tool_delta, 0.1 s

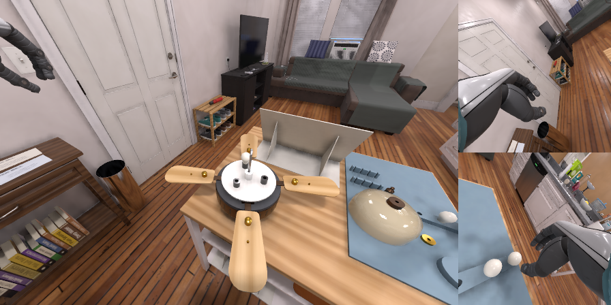R 784 426 226, 2 100 0, 100 -2 9, 45, tips 15 17 124, 21 77 126, 4 77 125. L -388 79 334, -1 94 34, 5 34 -94, 26, tips 15 -26 124, 21 -68 125, 5 -68 125. Base. Head 0 39. Camera 545, 0 63 78, 100 0 0

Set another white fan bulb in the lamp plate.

R503500507500500500501t500500500i500500499m500500500 L500500500500500500499t500500500i500499500m500501500 B500500500 E500500
